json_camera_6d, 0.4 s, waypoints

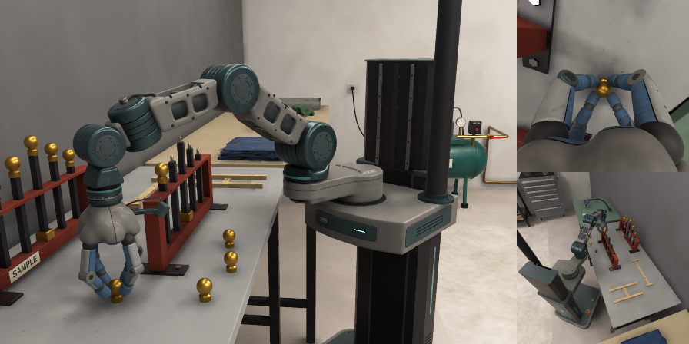R -265 206 877, 2 97 26, -51 23 -83, 27, tips 0 -23 158, 24 0 158, 0 23 158, -21 0 158. Base. Camera 452, -3 -97 -26
{"arm": {"position": [-0.265, 0.206, 0.877], "rotation": [0.861, 0.110, -0.497, -0.509, 0.233, -0.829], "gripper": 0.027, "thumb": [0.000, -0.023, 0.158], "index": [0.024, 0.000, 0.158], "middle": [0.000, 0.023, 0.158], "ring": [-0.021, 0.000, 0.158]}, "base": [0.000, 0.000, 0.000]}

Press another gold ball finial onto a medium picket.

{"arm": {"position": [-0.266, 0.187, 0.872], "rotation": [0.856, 0.113, -0.505, -0.516, 0.232, -0.824], "gripper": 0.006, "thumb": [0.000, 0.007, 0.139], "index": [-0.017, 0.000, 0.128], "middle": [0.000, -0.020, 0.127], "ring": [0.020, 0.000, 0.127]}, "base": [0.000, 0.000, 0.000]}
